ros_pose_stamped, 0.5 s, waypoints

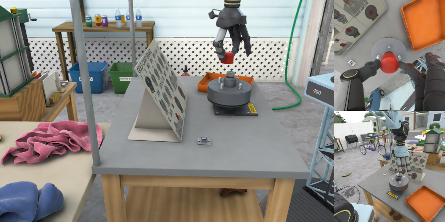R 462 -267 238, 1 -1 -100, -95 -31 -1, 42, tips 0 -34 175, 30 101 174, 0 31 177, -30 98 175. Base. Camera 1135 708 555, -35 -83 -44, -92 39 -1
pose: {position: {x: 0.4622, y: -0.2674, z: 0.2377}, orientation: {x: 0.810, y: -0.586, z: 0.005, w: 0.001}}
gripper: {position: 0.0417}
thumb: {thumb_x: 0.0000, thumb_y: -0.0337, thumb_z: 0.1747}
index: {index_x: 0.0303, index_y: 0.1009, index_z: 0.1742}
middle: {middle_x: 0.0000, middle_y: 0.0313, middle_z: 0.1773}
ring: {ring_x: -0.0303, ring_y: 0.0983, ring_z: 0.1753}
base: {forward: 0.0000, left: 0.0000, turn_left: 0.000}

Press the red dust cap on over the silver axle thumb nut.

pose: {position: {x: 0.4566, y: -0.2428, z: 0.2205}, orientation: {x: 0.830, y: -0.558, z: 0.001, w: 0.002}}
gripper: {position: 0.0272}
thumb: {thumb_x: 0.0000, thumb_y: 0.0008, thumb_z: 0.1609}
index: {index_x: 0.0303, index_y: 0.1005, index_z: 0.1744}
middle: {middle_x: 0.0000, middle_y: -0.0204, middle_z: 0.1500}
ring: {ring_x: -0.0303, ring_y: 0.0982, ring_z: 0.1753}
base: {forward: 0.0001, left: 0.0000, turn_left: 0.000}
